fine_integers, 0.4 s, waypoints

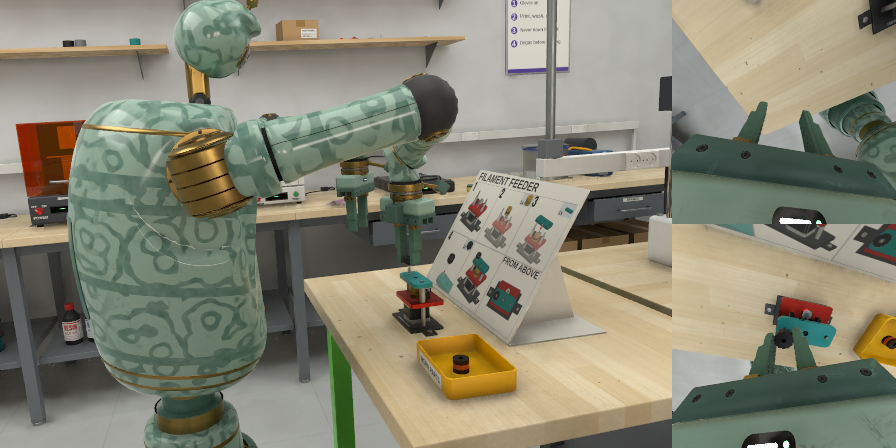R 453 -5 976, 1 0 -100, 37 -93 0, 24. L 424 226 1008, 0 0 -100, -69 -73 0, 46. Base. Camera 21 -1025 1262, 26 95 -19, 96 -28 -6
45316,-472,97587,-30845,-5938,-125,2413,42436,22631,100794,-29165,11599,-65,4606,0,0,0

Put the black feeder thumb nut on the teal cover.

45331,-510,96729,-30844,-5939,-126,1409,42437,22615,100799,-29163,11599,-64,4606,1,-1,0
